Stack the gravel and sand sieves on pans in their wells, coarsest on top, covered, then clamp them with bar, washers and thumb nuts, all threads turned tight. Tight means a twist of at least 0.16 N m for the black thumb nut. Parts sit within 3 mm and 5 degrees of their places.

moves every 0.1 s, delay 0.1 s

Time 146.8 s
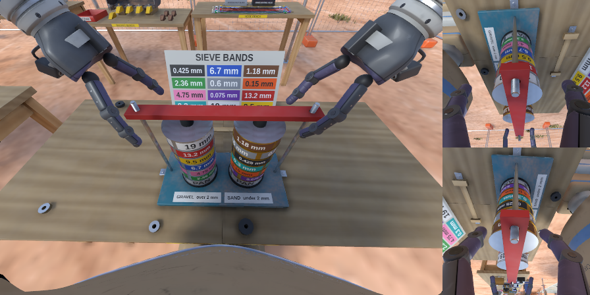C553 R538550308455590499500499400095t500440650i500552652e614497273 L464551310544590499501500600126t500574646i500427647e388497277

Rt500496498
Rt500498499
hold
R500496499t500508500i500491500 L499495499500501501500t500491500i500509500
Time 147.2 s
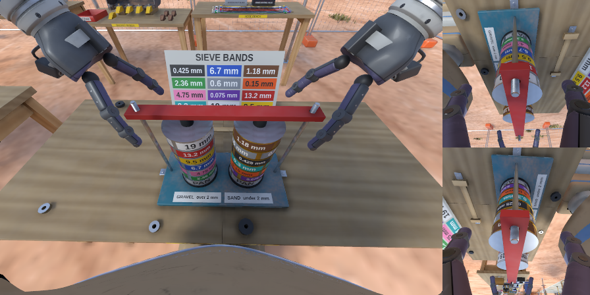C553 R538550308456590499500499400126t500427646i500573647e614497273 L464551310544590499501500600126t500574646i500427647e388497277

R500490498t500513500i500488500 L498488499500502501500t500488500i500512500
R500482498t500512500i500489500 L495484501500505503500t500490499i500511499
R500475498t500508499i500490499 L487488504501511507500t500492499i500510499e518481497
R500474499t500506500i500490500 L479497507502517511500t500494500i500511500e524475493
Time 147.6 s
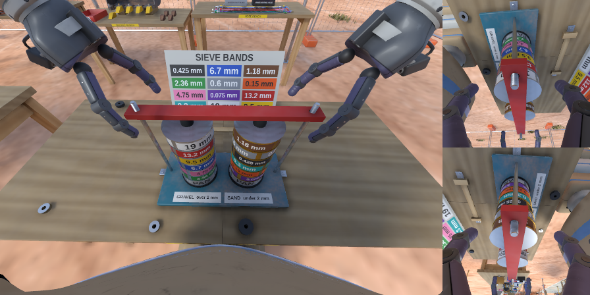C553 R539547308456590499500499400108t500438646i500562647e613495272 L463547310542591498504501600109t500563647i500438647e390495276

R500479499t500505500i500489500 L471509510503521513500t500494500i500512500e525478495
R500486499t500505500i500489500 L465517512504524515500t500494500i500513500e525485500
R500492500t500507500i500489497 L461520515507527516500t500493500i500512495e524488502
Rt500508500i500489493 L459520516509529516500t500493500i500512490
